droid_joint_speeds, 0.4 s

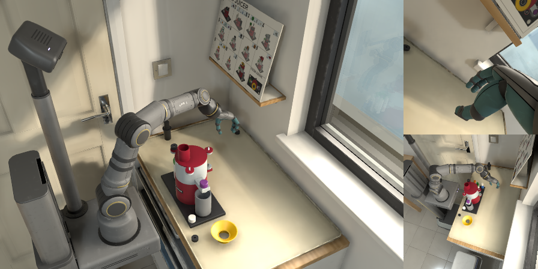R joints 5 16 29 90 -39 47 52, 558 127 228, 5 -1 -100, 98 -19 5, 39, tips 12 14 104, 18 65 106, 3 66 105. Torso joints 496. Base. Camera -68 -928 1177, 35 70 -62, 90 -44 0

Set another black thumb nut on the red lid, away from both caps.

[0.01, -0.01, 0.00, 0.01, 0.01, 0.00, 0.00, 0.52, 0.000, 0.000, 0.000, 0.000, 0.000, 0.000, 0.000, 0.000, 0.000, 0.000, -0.002, 0.293, -0.001]
